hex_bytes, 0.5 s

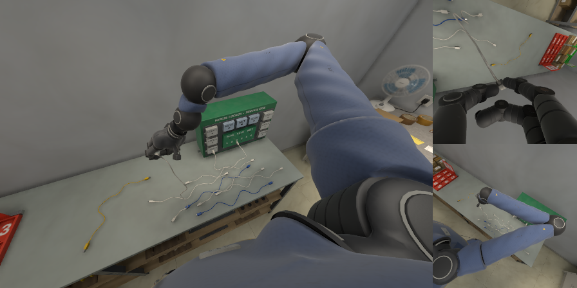R -241 455 369, -61 78 14, -73 -49 -48, 0, tips 0 -22 168, 15 5 173, -15 -25 119. Base. Head -24 47. Camera 925, 0 73 68, 100 0 0

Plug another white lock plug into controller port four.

86321D96E80386BA9FFF3800800800800800800800800800800800800800800
